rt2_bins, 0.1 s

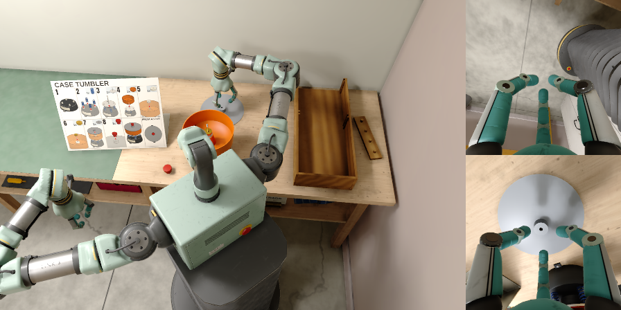R 527 -379 71, 0 0 -100, -99 12 0, 49, tips 0 -32 146, 28 16 146, -28 17 146. L 314 339 141, 0 1 -100, 8 -100 -1, 20, tips 0 18 147, 15 -9 147, -15 -9 146. Base. Camera -389 191 1238, 46 -31 -83, -58 -82 -2

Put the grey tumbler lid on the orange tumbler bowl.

0 128 128 125 128 128 128 168 128 128 128 128 128 128 128 128 128 128 128 128 128 128 128 220 128 128 128 128 128 128 128 128 128 128 128 128
